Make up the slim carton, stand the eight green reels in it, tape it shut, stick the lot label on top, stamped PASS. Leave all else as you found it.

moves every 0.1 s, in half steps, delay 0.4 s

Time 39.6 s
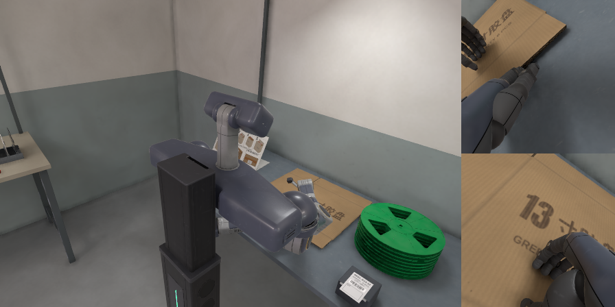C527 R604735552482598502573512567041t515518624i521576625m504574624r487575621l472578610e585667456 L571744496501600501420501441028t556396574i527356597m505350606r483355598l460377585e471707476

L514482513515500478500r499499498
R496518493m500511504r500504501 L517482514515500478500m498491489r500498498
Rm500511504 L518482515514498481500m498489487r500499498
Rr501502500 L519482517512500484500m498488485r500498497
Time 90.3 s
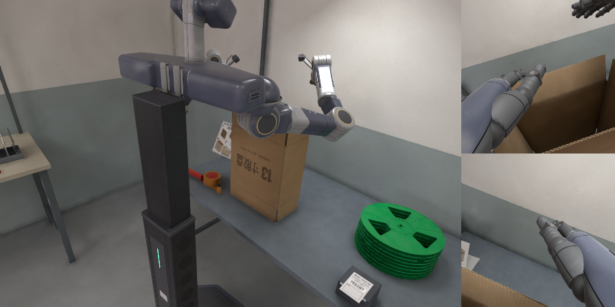C527 R595589578470591529569500572030t556604574i527644597m504653602r482645597l461622587e593581475 L525590580535590476431507428031t560398575i527358599m504347602r482357600l461382590e440607581

B521528521
Lt501500500 B522529521
B516521516
hold
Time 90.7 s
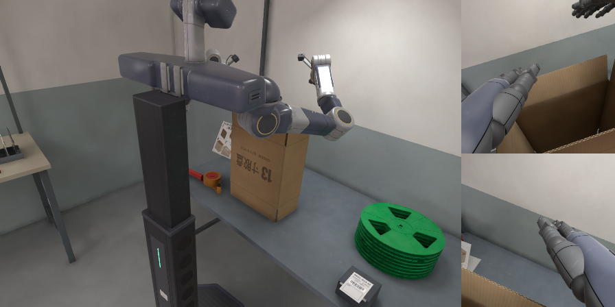C527 R593588581469590530568499573030t555604574i527644597m504653602r482645597l461621588e593581477 L524589581535591477432508427030t556396575i527356597m504347602r483356598l460377586e439607583

Lt499500500
Lt498499500
hold
L498502508t500499500
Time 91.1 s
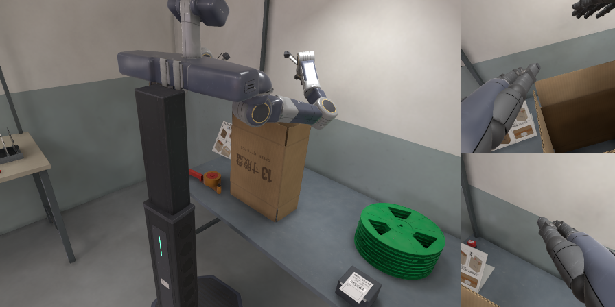C527 R581590607468591526564501577030t555604574i527644597m504653602r482645597l461621588e589581499 L512591604537590477436507423030t557397574i527356597m504347602r482355597l460377585e429607595

Lt500500499
Lt501500500
hold
hold
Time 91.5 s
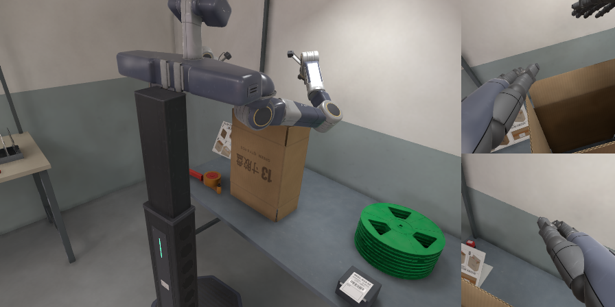C527 R585588598468590528565499576030t555604574i527644597m504653602r482645597l461621588e589581497 L515589595536591479436508424029t556396574i527356597m504347602r482355597l460377585e430607594

hold
R506498474501496497500 L498502496504506500500
R507500459502490495500 L492512511506514499500t498499500
R511500432504480491500 L482524526509526500500
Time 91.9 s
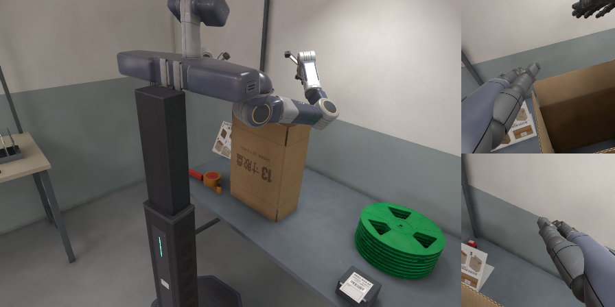C527 R583589602468591527564500576030t555604574i527644597m504653602r482645597l461621588e589581498 L514590599537590478436507424030t557397574i527356597m504347602r482355597l460377585e429607594

R514500405504472486500 L475534534515536499500
R519500385503470485500e515532407 L472538536520542498500t500501500
R521498377505468484500e508532402 L471538534520546498500t501501500
R520498375505466484500e499534407 L471538534520548498500t501500500
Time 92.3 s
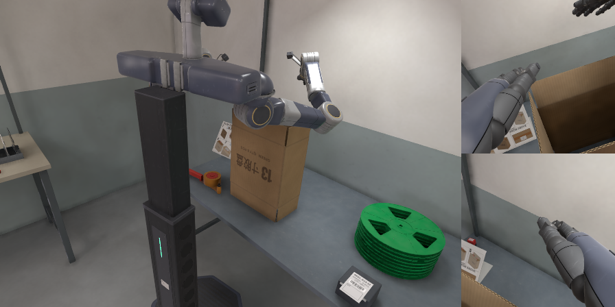C527 R585589593470592526558496581030t555604574i527644597m504653602r482645597l461621587e591585490 L512592601534591478428511432029t556396574i527356597m504347602r482355597l460377585e427610591

R521500377505466484500e490534412 L473540538522546499500
R521504381503466485500e484532417 L470542541522546499500
R519510385503466485500e478530423 L469542540521548500500t499500500
R516530393504466482500e468544433 L469542540520548498500
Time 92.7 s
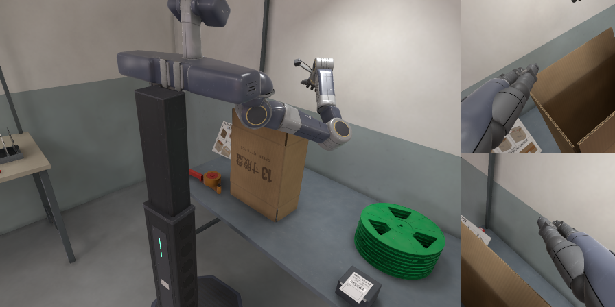C527 R590589567476594523536486592030t555604574i527644597m504653602r482645597l461621587e592593469 L506601609529594480410520462030t556396574i527356597m504347602r482355597l460377585e421615586

R515552403504466482500e458554441 L471540539521546497500
R514574413503466485500 L472538536520544498500
R514586417503468485500 L473534533518540499500
R512590423503468485500 L480526525513530499500
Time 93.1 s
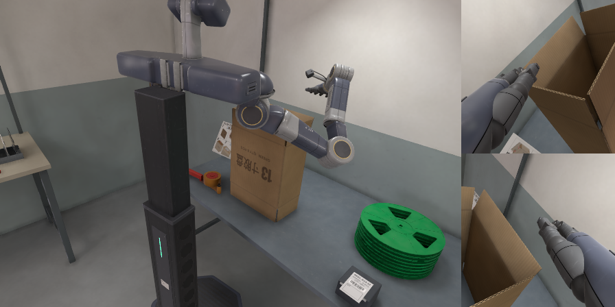C527 R595592542483596522510480597030t555604574i527644597m504653602r482645597l461622587e587601451 L500611619523596486403524500029t555396574i527356597m504347602r482355597l460377585e420615586

R510584431503470485500 L487516514509518500500
R508560448503478489500 L493506504505508502500
R504538466501486493500e481510486 L497500499503502501500
R500518484500492496500
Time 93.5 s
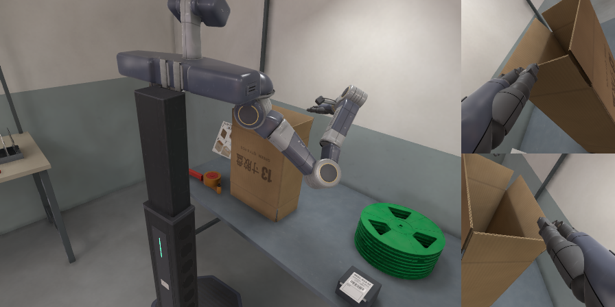C527 R598610524490597521484477596030t555604574i527644597m504653602r482645597l461622587e574615442 L495618627521597491408523530029t555396574i527356597m504347602r482355597l460377585e421611589

R499504494
L497500499500500500500
hold
hold
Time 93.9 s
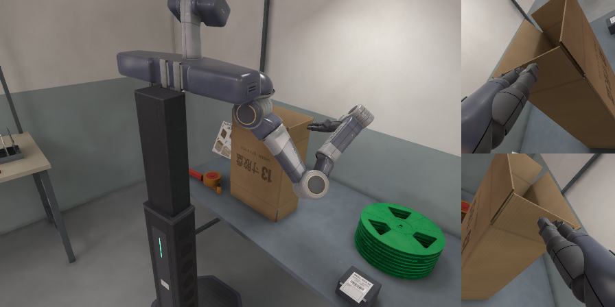C527 R599620516493597522471477593030t555604574i527644597m504653602r482645597l460622587e568619439 L494619627521598493409522534029t555396574i527356597m504347602r482355597l460377585e421611590

hold
R497498499 L496498497
R496498500
hold
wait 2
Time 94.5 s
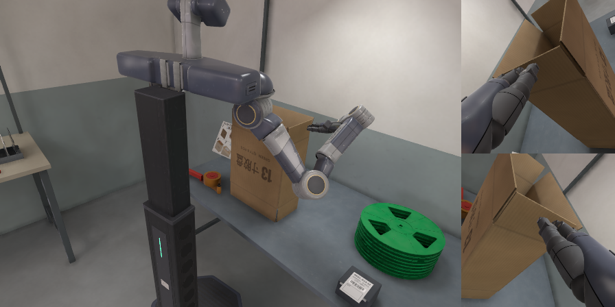C527 R599620516493597522471477593030t555604574i527644597m504653602r482645597l460622587e568619439 L494619628521598493409522534029t555396574i527356597m504347602r482355597l460377585e421611589

R493508504 L503508494
R487516509 L509518488
R478526519 L518528479
R472532529 L524532473
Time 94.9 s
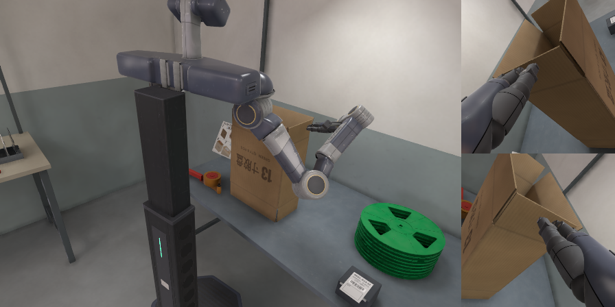C527 R599620516493597522471477593030t555604574i527644597m504653602r482645597l460622586e568619439 L494619628521598493409522534029t555396574i527356597m504347602r482355597l460377585e421611589

R468524533497500499500 L528524468501502502500
R465512533496498497500 L532512467502504504500
R466504534494494497500 L535504465503506505500e512498505
R467504536491492496500m501500500 L537504464503506510500i500501500
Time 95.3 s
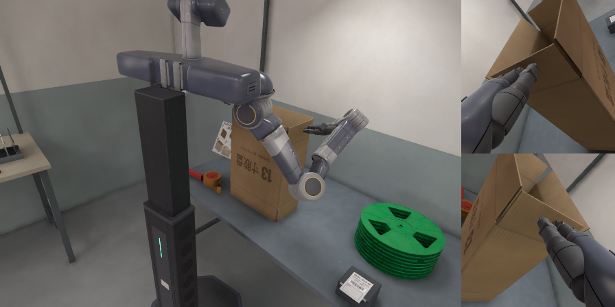C527 R595626521493597522471477593030t555604574i527644597m504653602r482645597l460622586e565623441 L498625624521598493409522534029t555396574i527356597m504347602r482355597l460377585e422615587

R468508538485490494500 L539508467507508517500m501500501
R468512538476488490500m504500500e547468527 L539512472511512524500i500500499
R475514534467488486500e561454532 L536514478516512533500m502499499
R482514526462488485500 L529514482519512538500m502500500
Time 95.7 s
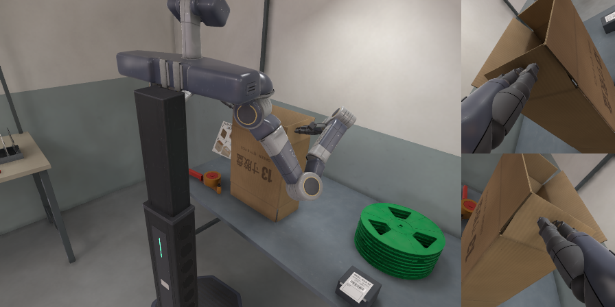C527 R588627529494598517468482593030t555604574i527644597m501653602r482645597l460623586e566624444 L505627617516598494409518538029t555396574i526357597m503348603r482355597l460377585e424616587

R490512519460486481500m506500500 L522514490520512541500
R494510515459486479500m507500500 L518514495523512542500m502499498
R501508511456486478500 L514510501524514544500m502499498
R508506510458484477500m505499502 L510506506524514544500
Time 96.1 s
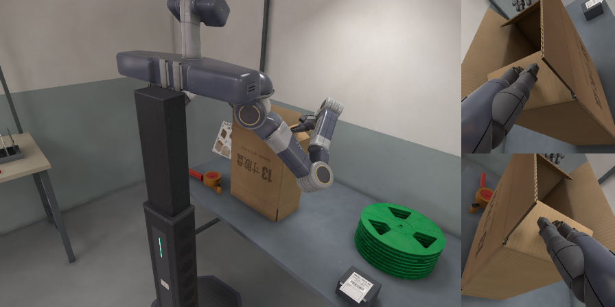C527 R584630535502600495461505592030t555604574i527644597m501653602r482645597l460623586e577616451 L511629613496600503411495545029t555396574i526357596m504347603r482355597l460377585e432610593

R511502508460484477500e537432564 L508502510525514541500
R511500503460486477500e536418560 L504502511527514540500
R510500501459486475500m501497504e531408561 L501500511527514537500r500500501
R512498500463488475500e523408558 L500498512526512536500
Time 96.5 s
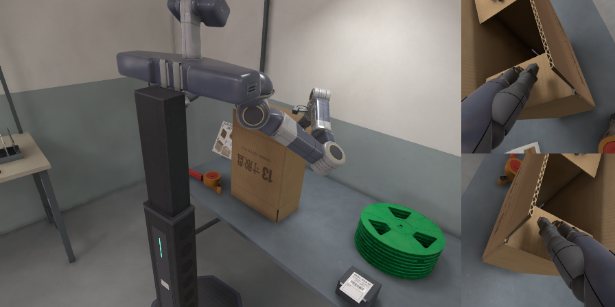C527 R585631537519593467455538581031t555604574i527644597m506655600r482645597l460623586e588604464 L514631614468592521422462549030t555396574i526357596m505345600r482355597l460377585e443599599

R509496500474492482500m500496504e511438544 L498498508519508526500
R503496501m500495505r500499501e504466523 L496496502r500502502
R494492501508504507500m499496504r500499502e502494492 L495492491494496494500m500501502r500503503
R486488499526510518500m498497503e501518461 L496488484483490477500m500502503
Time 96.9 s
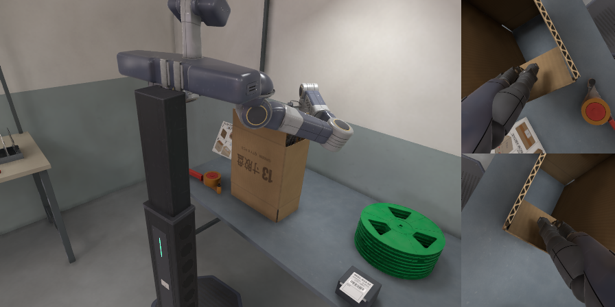C527 R588631538536578448456563564031t555604574i527644597m507655600r482645596l460623586e593590473 L515630617451578539438437547030t555396574i526357596m505345599r482354596l460377585e451592600

R481482494536512524500r500500501e498532439 L492484482475486468500r499502502
R482476492540514523500m497498502 L489478483473486463500m500503504r499502502
R487472489540516523500m498498502r500501499 L486474487474486462500m500503504r499500500e447530495
R491472489538514523500m499500500r500502498 L486472492477486462500m499501501r500499499e450528493
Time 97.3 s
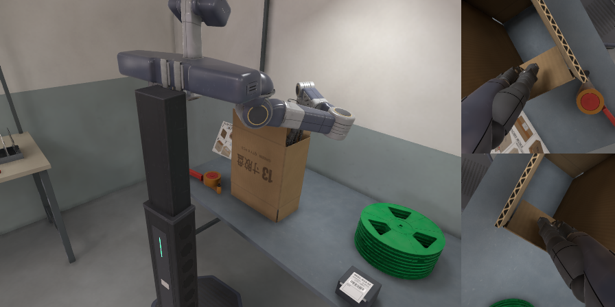C527 R588630539535579449456562565030t555604574i527644597m507654601r483645598l460623586e595583474 L515629616451578538437438547030t555396574i526357596m505345600r483355597l460377585e453591600

R494480489529510516500m500501499 L488478495483490473500m499500499
R496488493517506511500 L491488496489494483500
R496494497507502505500m500501499 L496494497495496491500m500499499
hold
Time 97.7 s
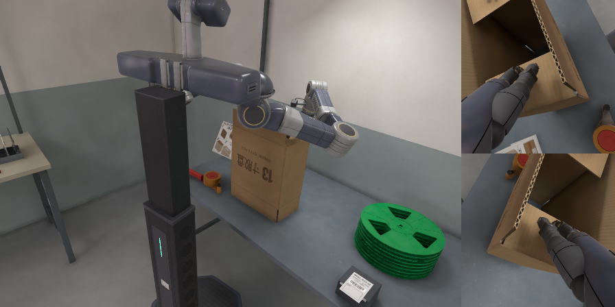C527 R584625538515595473456531584029t555604574i527644597m504652603r482646597l460623586e592592458 L514624612473595517419468549029t555396574i526357596m505348604r482356598l460377585e441598599

hold
R499498498500500500500
R498496496 L496496497
R498484496 L496484497
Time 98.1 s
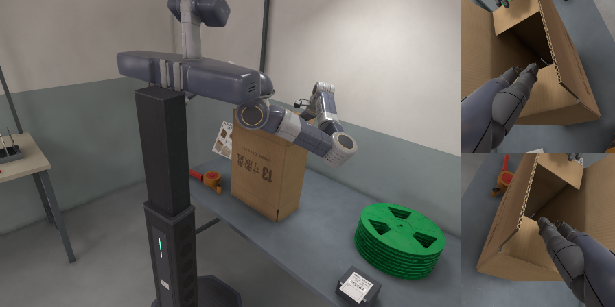C527 R584623537510598480457522587030t555604574i527644597m504653602r483646597l460623586e590595454 L513623611481597511415478548029t555396574i526357596m504347602r482355597l460377585e438601598

R499466494503502501500 L497468499499500498500
R501438493504502503500 L498442501497500495500
R502418495505504504500e515458506 L496422497496500493500e502452520
R500422512504508507500e516454521 L495428478495496491500e486454517
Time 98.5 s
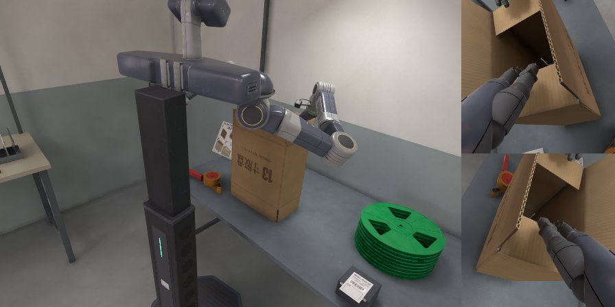C527 R584623537510598480457522587030t555604574i527644597m504653602r483646597l460623586e590595454 L513622611480597511415477548029t555396574i526357596m504347602r482355597l460377585e438601598

R496438534501512511500e516460541 L493446454494494489500e482484505
R493462561497518515500 L492472427493492488500e482522492
R492480582492522518500 L492494406494490485500e479546482
R493488591492524518500 L493504396493488483500e478554476
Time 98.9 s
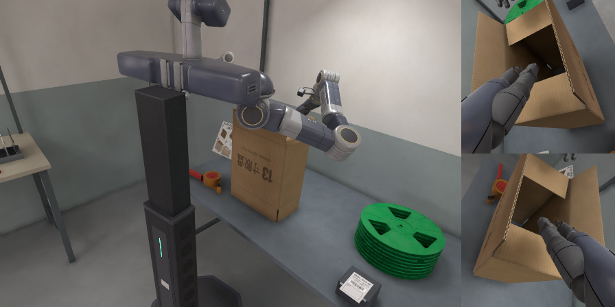C527 R584607538506598484459517590030t555604574i527644597m504653602r483646597l460623586e593587456 L513607610485599509414483547029t555396574i526357596m504347602r482355597l460377585e437592601

R492490593493524520500 L492504395492488482500
R491492592494524519500 L491502393492488482500
R490492590494522519500 L490502391493488483500
R492490589494522519500 L492504390493488483500
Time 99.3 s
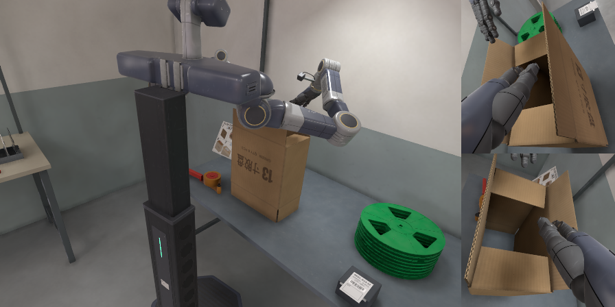C527 R583601554490597479471517594030t555604574i527644597m504653602r483646597l460623586e596581471 L512604591496600504409495541029t555396574i526357596m504347602r482355597l460377585e433600598

R493492586494524519500 L493508396493488483500
R494508572494522517500e477486563 L493520413494490485500e489548458
R495526553494520515500 L494534435494492485500e478558444
R498550529495518512500 L495552462493492488500e464574415
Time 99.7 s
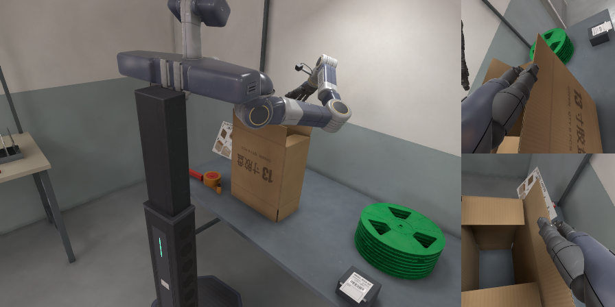C527 R581599575471593477485519597030t555604574i527644597m504653602r483646597l460623586e593577490 L511605567509600499406509532029t555396574i526357596m504347602r482355597l460377585e431611591

R499568510497514511500 L496568484494494489500e458582386
R498568496499512510500 L500570496497494490500e465572373
R493560488498510508500 L506562503498496492500e481554383
R483536477500506504500 L517542514500498496500
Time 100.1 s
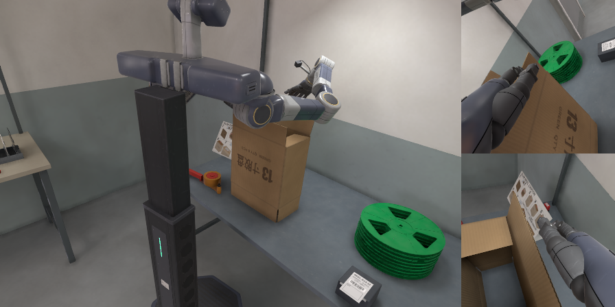C527 R579602587458588478496522597030t555604574i527644597m504653602r483646597l460623586e589575499 L510611553519598496405520525029t555396574i526357596m504347602r482355597l460377585e428620583

R474514469504500500500 L522522524
R468496463508496493500 L524508530
R464488456510492490500 L526498534501502502500
R464490451513488486500e510516449 L525496537499504503500
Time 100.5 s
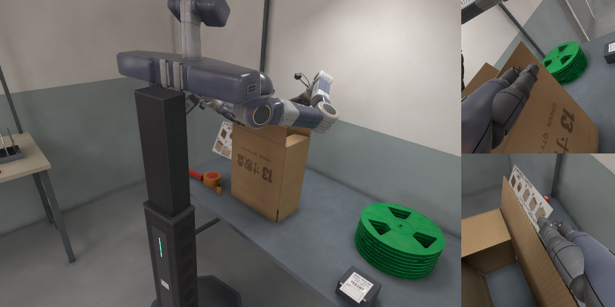C527 R578616586450584480503525597030t555604574i527644597m504653602r483646597l460623586e588584498 L512625553526596494406527521029t555396574i526357596m504347602r482355597l460377585e421636557

R467498448515486485500e509516445 L525498537500504504500l498499499
R468508447516484484500i502498502 L521504539502504504500l497499498
R473518446517484481500i504497503 L519510542502502504500l496499498
R478530448517484481500i504496505 L514516547500502504500l496500499
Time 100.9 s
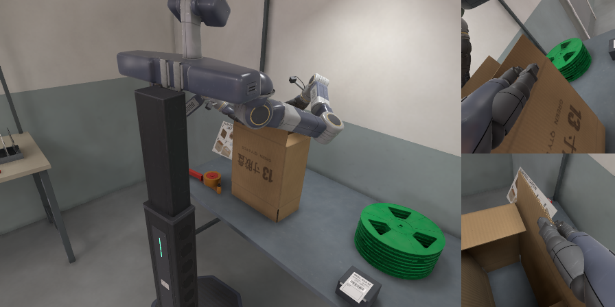C527 R571616577457589485500517599030t555604574i525645595m504653602r483646597l460623586e591591485 L518626561525597494406525523029t555396574i526357596m504347602r482355597l463378587e423632565

R482538451515484482500i505496506 L509522550498500505500l495499499
R488544457515484482500i503494508m502498503 L505528550499500507500r497502503l495501500
R494548460515484482500i500499502m504496506r500499501 L500532550499500507500r496503503l494502501
R502552462513486482500i499500500m505495507e475538446 L494534547498498508500r495504505l494503503
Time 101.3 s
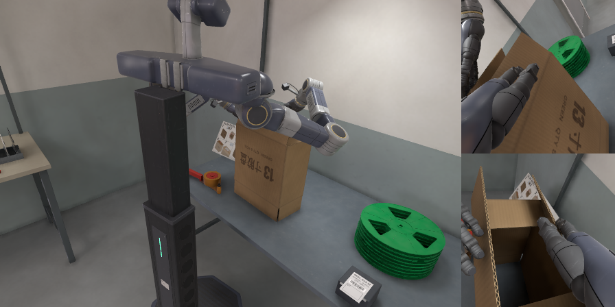C527 R567619568469595492493506600032t555604574i523648590m504653602r483646597l460623586e591595475 L522628568523597495407523527029t555396574i526357596m504347602r485354596l465377585e425629571

R508554466513488482500m505493510r501497503e471534447 L487536543498498508500r495505505l493502502
R513554470511488483500m505491511 L484536541499498510500r494505506l493502502
R515552473507488484500i502496504m503491512r500498501 L483536539499496510500r494507508l493504504
R509534484501492490500i503496505m501489513r499498502 L488522527m497502502r493507508l494505505
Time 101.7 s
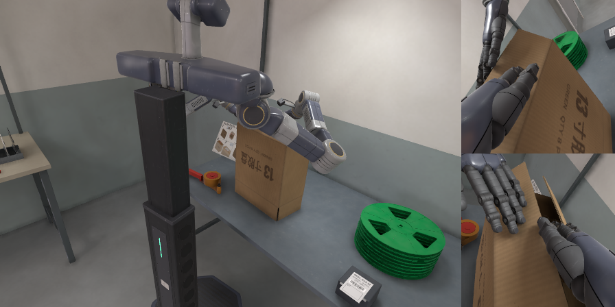C527 R566628559484599505483492598033t555604574i527643597m502661592r482647595l460623586e585607459 L523633578521598495408522532029t555396574i526357596m504347602r486351593l462374581e425627575

R503512494494498497500i504495505m499490512r499499500 L494502510m496503504r493507508l497504504
R499480507484502504500i505498501m498487514r498498500 L501478486497492506500m495504504r492508508l500502502
R498454522477506513500i505496503m498488513r498500498 L504460466497490504500m496504504e503488519
R501438536477508517500i505501497m498488512r499502496 L498444451m498502502r494507507l505499500e501486518
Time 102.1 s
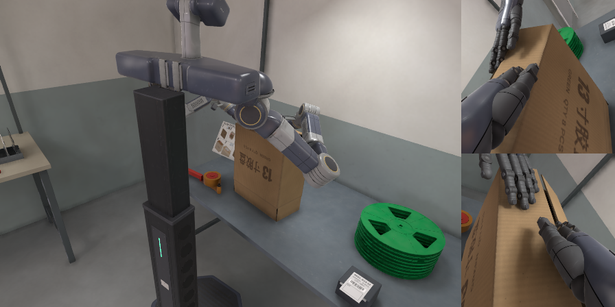C527 R569635556493599515477483596033t555604574i523644596m508658596r484645598l460623586e578614451 L521638584520598495408521535031t555396574i526357596m507344598r485352593l455377584e424627574

R510428543481508515500i502503495m499490510r500502498 L486438446498494501500m501499500e503488514
R519428531483506511500i499504494m500495505 L475438454497492499500m502499499r498502502l504499499e496492509
R527432508487504505500m500498503 L465442469498490496500r503497498
R535438467492504498500m501502498 L454448491498488496500r505495495
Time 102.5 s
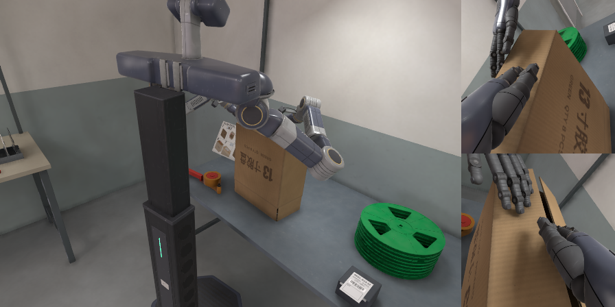C527 R569626560485599506482492598025t555604574i528639603m505649606r482644597l460623586e586606460 L521630579519598495407520530029t555396574i526357596m503348603r477359601l456379586e424625577

R539448430498502492500m500507493e511468453 L445456512498484496500m500499499r506495495
R544454410500500488500m500507493 L442462523500482496500
R547456403499500487500m500507493 L442464527500482496500
R547458403499500485500 L443464529500480496500
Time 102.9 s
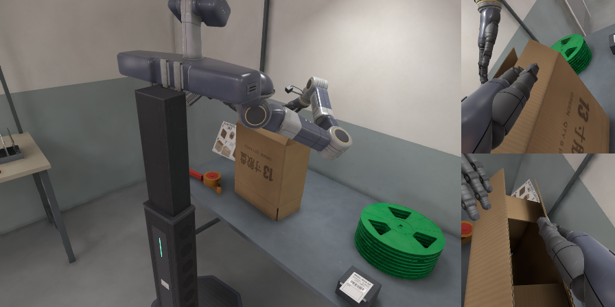C527 R575611561481598497486500599024t555604574i527641601m504645611r482645597l460623586e592594466 L514617573522597495405523523029t555396574i526357596m505347602r479358601l460378585e422624577

R546458406499498487500e490480432 L443466534499480494500
R546460409498498488500e488478436 L445466533499482494500
R541462416498500488500e486482446 L447468529498484496500
R529472436500500491500e488488461 L460476519499488498500
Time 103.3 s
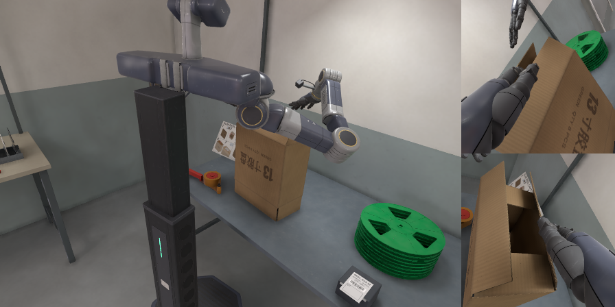C527 R585602540491600498486501599028t555604574i527641601m504653602r482645597l460623586e591590451 L502609579527596499404527509030t555396574i526357596m504346602r482356597l460378585e414625574

R518482458499500494500 L475486512499492498500
R510492481 L488494507
hold
hold
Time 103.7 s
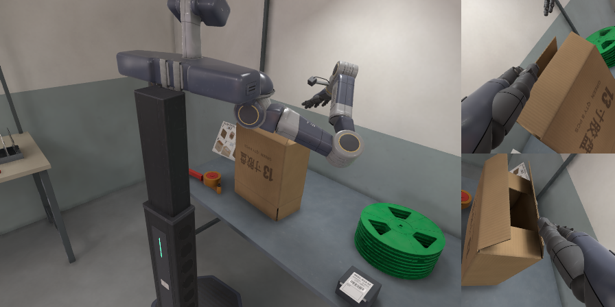C527 R594594523499600498486502599028t555604574i527641601m504654602r482645597l460623586e588587438 L492602585530595501405530497030t555396574i526357596m504346602r482355597l460378585e409624571

hold
hold
hold
R496498497
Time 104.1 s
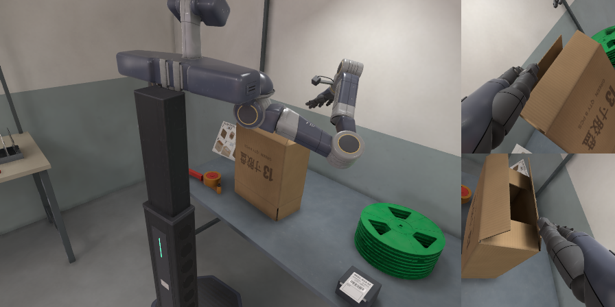C527 R596593521500600497486503599028t555604574i527641601m504654602r482645597l460623586e588586437 L490602586531595501405531495030t555396574i526357596m504346602r482355597l460378585e408623571

hold
hold
hold
Rt511493504i499498502m500497502r500500501
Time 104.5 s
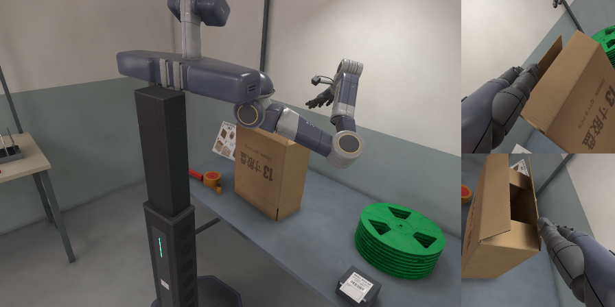C527 R596593520500600497486503599028t555604574i527641601m504654602r482645597l460623586e588586437 L490602586531595501405531495030t555396574i526357596m504346602r482355597l460378585e408623571

Rt523468520i497487512m500487511r501494506l501500500
R496498497t514438538i496476518m500472518r503485514l503495506
Rt480415545i496475516m500466518r504475518l506491509
Rt442413530m499473511r504472517l509486513
Ri498488506m500481506r503481510l508490509
Rt465472500m500489502r502486505
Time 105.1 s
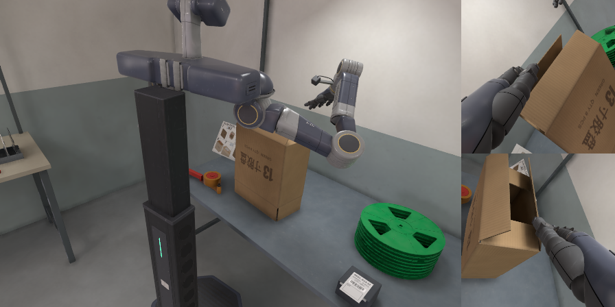C527 R596593521500600497486503599032t566595580i525636606m504649606r482644599l461622586e588586437 L490602586530595501405531495030t555396574i526357596m504346602r482355597l460378585e408623571

Rt488489497i500495502l502497503
Rt495496499m500497500r500496501l501497502
hold
hold
